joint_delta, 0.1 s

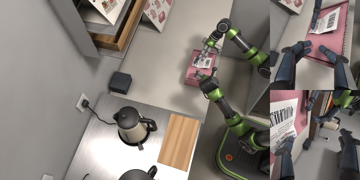R joints 16 12 104 37 -100 -95, 567 -154 150, 20 94 -27, -31 33 89, 126, tips 0 -69 148, 12 74 147, -12 74 147. L joints -25 7 112 34 -100 31, 524 -86 110, 62 -52 -59, -78 -31 -54, 20, tips 0 19 146, 12 -18 147, -12 -18 146. Torso joints 575. Base. Camera 344 642 1386, 34 -33 -88, -86 -48 -16

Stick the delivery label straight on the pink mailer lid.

R499501480498500500501t500464478i500500500m500500500 L512495469514526480501t500499499i500500500m500500500 T499 B500500500
